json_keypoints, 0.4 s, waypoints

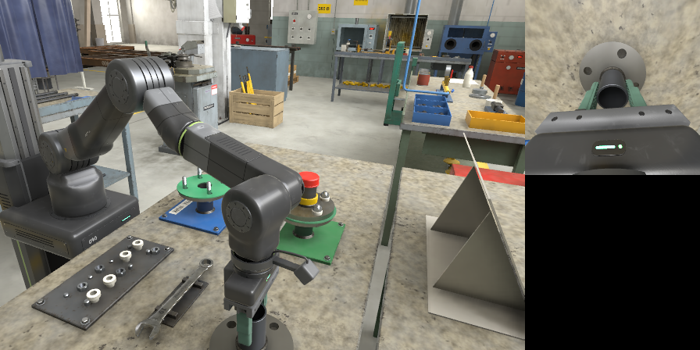R 735 -248 56, 0 0 -100, 0 -100 0, 48. Base. Camera 910 -653 523, -35 85 -40, 92 39 3
{"arm": {"points": [734.7, -247.7, 176.5, 734.7, -213.6, 56.5, 734.7, -281.4, 56.4]}, "base": [0.0, 0.0, 0.000]}

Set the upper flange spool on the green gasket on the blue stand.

{"arm": {"points": [734.6, -246.8, 187.8, 734.5, -217.6, 67.9, 734.5, -275.3, 67.7]}, "base": [-0.1, 0.1, 0.000]}
